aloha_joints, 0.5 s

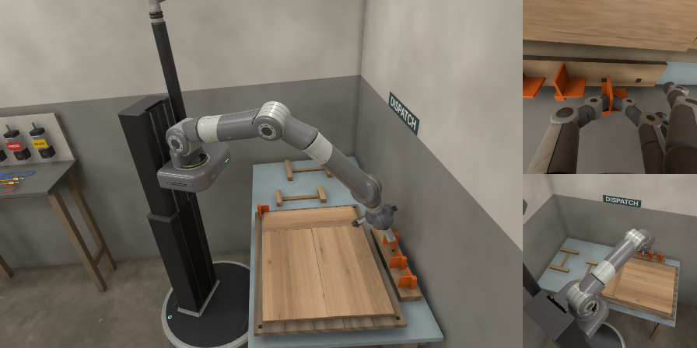R joints 8 68 15 69 0 27 -129, 833 75 112, 36 25 -90, -39 92 10, 0, tips 0 -12 175, 30 97 175, 0 9 177, -30 97 175. Torso joints 880. Base. Camera 772 -969 1041, -33 78 -53, 94 34 -9
[0.141, 1.194, 0.258, 1.200, -0.002, 0.470, -2.257, 0.00, 0.000, -0.012, 0.175, 0.030, 0.097, 0.175, 0.000, 0.009, 0.177, -0.030, 0.097, 0.175, 0.880, 0.000, 0.000, 0.000]

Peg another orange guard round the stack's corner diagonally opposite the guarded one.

[0.290, 1.088, 0.292, 1.234, -0.036, 0.635, -2.402, 0.00, 0.000, 0.014, 0.160, 0.030, 0.094, 0.176, 0.000, -0.030, 0.151, -0.030, 0.095, 0.176, 0.879, 0.000, 0.000, 0.000]
